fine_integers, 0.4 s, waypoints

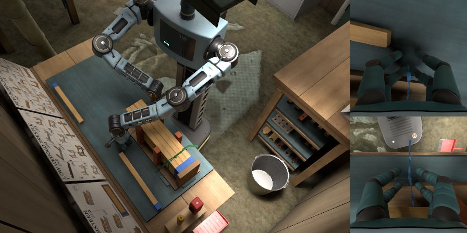R 285 22 62, -5 1 -100, 22 97 0, 27, tips 19 -21 131, 19 21 131, -19 22 131, -19 -22 131. L 533 2 40, -5 1 -100, -4 -100 0, 26, tips 18 21 131, 19 -21 131, -19 -8 127, -19 8 128. Base. Camera 899 541 1414, -42 -27 -87, -62 79 5
28504,2164,6227,-3472,-30676,-80,2657,1878,-2150,13058,1857,2127,13097,-1857,2188,13116,-1857,-2226,13117,53266,180,4037,-31358,697,833,2567,1848,2091,13078,1857,-2096,13121,-1857,-847,12745,-1857,846,12758,0,0,0

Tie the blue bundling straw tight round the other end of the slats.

28396,2130,6387,-3483,-30788,-61,2312,1878,-1950,13058,1857,1727,12997,-1857,1712,13025,-1857,-1756,13012,53232,90,4229,-31435,565,779,2536,1846,2089,13075,1857,-2057,13106,-1857,437,12063,-1857,-437,12077,1,-1,4
